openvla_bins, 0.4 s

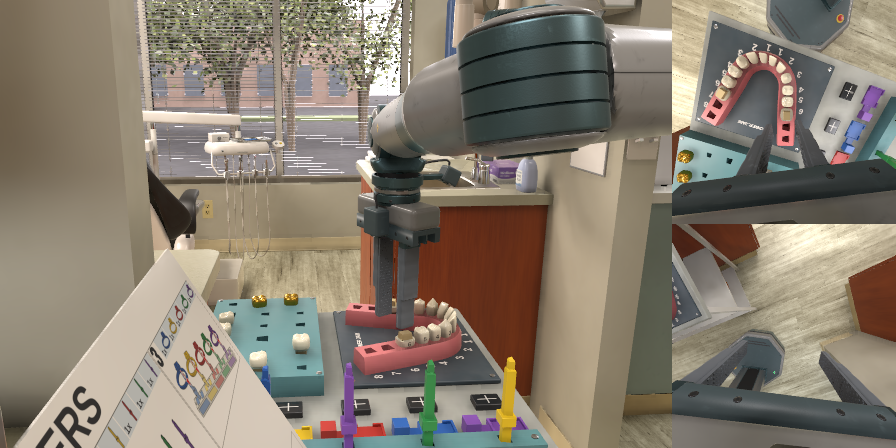R 345 -158 1240, 0 97 24, 44 -22 87, 128. L 83 128 815, 0 97 25, 52 21 -83, 40. Base. Camera 374, 0 -97 -24

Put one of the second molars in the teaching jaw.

128 128 128 128 128 128 255 98 129 125 127 71 113 79 128 128 128
